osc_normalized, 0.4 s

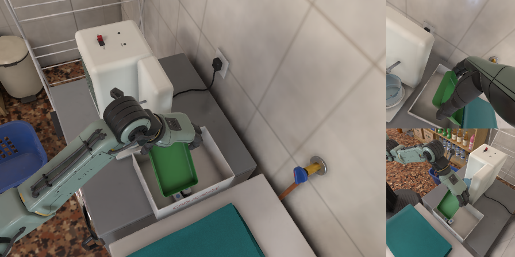R 684 -382 218, 5 10 -99, 70 -72 -4, 108, tips 18 -10 148, 27 117 150, 5 117 150, -16 112 145. Camera 301 -485 917, 54 6 -84, 31 -94 13

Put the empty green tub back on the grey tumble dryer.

[-0.080, 0.140, -0.021, -0.290, 0.314, -0.097, -0.60, 0.000, 0.000, 0.000, 0.000, 0.000, 0.000, 0.000, 0.000, 0.000, 0.000, 0.000, 0.000]
